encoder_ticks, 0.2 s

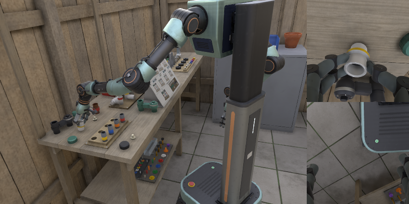R joints -40 0 92 0 -52 -90, 119 -236 620, 0 0 -100, 0 100 0, 126, tips 0 -75 146, 12 74 147, -12 74 147. L joints 12 45 60 40 -57 -79, 508 643 834, 35 20 -91, -50 87 0, 24, tips 0 19 144, 12 -21 146, -12 -22 147. Torso joints 788. Base. Camera -625 957 1451, 72 -54 -43, -63 -78 -8
1596,2046,3093,2047,1456,1021,126,0,-75,146,12,74,147,-12,74,147,2180,2563,2735,2507,1402,1147,24,0,19,144,12,-21,146,-12,-22,147,788,0,0,2048

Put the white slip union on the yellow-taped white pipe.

1596,2047,3092,2048,1457,1021,126,0,-75,146,12,74,147,-12,74,147,2154,2590,2821,2511,1359,1196,9,0,-12,127,12,6,134,-12,7,134,788,0,0,2048
